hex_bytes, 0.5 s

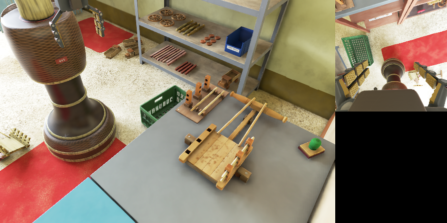R -305 428 786, 0 100 0, -79 0 -61, 132. Base. Camera 689, 0 71 71, 100 0 0

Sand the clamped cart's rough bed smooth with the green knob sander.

8077F780980080080000094984C800
